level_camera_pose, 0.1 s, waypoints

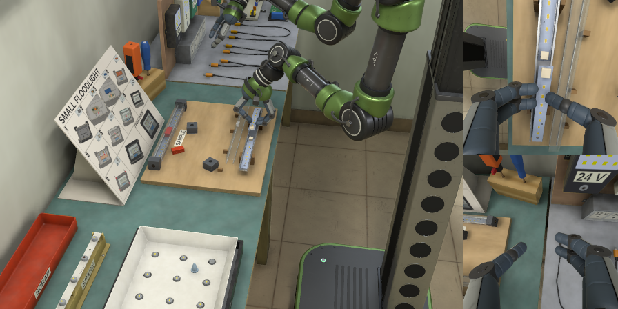R -61 881 1833, -53 85 0, -1 0 100, 44, tips 0 -31 145, 12 30 146, -12 30 146. L 65 999 1492, -6 99 -10, -98 -4 17, 10, tips 0 15 129, 12 -12 131, -12 -12 131. Base. Camera 1062, 0 60 80, 100 0 0
R485720708447585500499500600044t500500500i500500500m500500500 L516750623494599490402496517010t500500500i500500500m500500500 B500500500

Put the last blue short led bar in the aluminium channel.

R485721709447585500499500600044 L517751623495599491402496518000t500497499i500503499m500503498
